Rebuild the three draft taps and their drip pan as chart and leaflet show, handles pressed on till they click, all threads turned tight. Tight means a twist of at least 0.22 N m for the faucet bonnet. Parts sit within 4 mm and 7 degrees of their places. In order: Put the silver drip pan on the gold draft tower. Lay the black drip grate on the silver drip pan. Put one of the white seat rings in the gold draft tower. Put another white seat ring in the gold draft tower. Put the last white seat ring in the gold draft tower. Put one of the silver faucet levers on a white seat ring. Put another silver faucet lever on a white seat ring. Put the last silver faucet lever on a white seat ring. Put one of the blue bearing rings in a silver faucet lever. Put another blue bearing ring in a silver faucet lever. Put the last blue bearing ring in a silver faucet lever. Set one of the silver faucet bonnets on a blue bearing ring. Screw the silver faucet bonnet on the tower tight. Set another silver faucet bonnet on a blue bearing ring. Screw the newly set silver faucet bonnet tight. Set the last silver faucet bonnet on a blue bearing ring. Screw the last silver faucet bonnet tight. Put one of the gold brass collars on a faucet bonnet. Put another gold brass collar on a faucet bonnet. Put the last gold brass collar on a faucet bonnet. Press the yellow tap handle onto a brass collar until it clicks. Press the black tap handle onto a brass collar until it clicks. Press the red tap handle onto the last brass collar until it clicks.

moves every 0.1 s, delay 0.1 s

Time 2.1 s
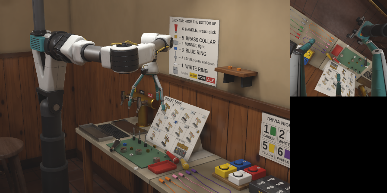C515 R503628694500600500439500579175t500404700i583548700m417548700e475560607

B523525571
B524526574
B524525573
B523524570
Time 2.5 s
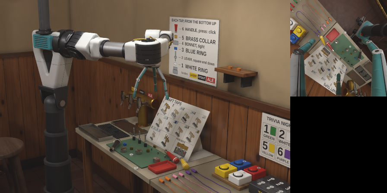C515 R506628737500600500423500564175t500404700i583548700m417548700e497560644

B521522564
B518519556
B515516546
B511512534
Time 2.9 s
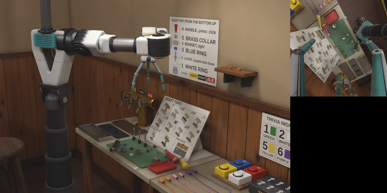C515 R501628773500600500413500549175t500404700i583548700m417548700e510559682

B507507520
hold
hold
hold
